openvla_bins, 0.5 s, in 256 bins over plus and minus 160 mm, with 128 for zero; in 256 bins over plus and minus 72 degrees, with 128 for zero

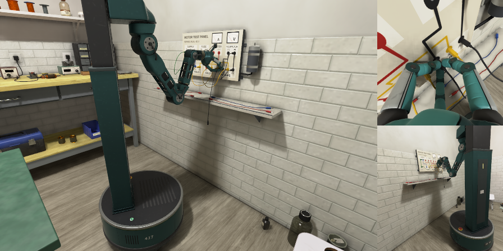R 211 -389 1296, 80 41 44, -17 86 -48, 6, tips 0 -7 149, 11 6 152, -12 7 152. Base. Camera 1133, 1 -93 -37

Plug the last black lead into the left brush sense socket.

124 126 126 128 128 127 32 128 118 131 142 132 133 115 133 133 128 128 128
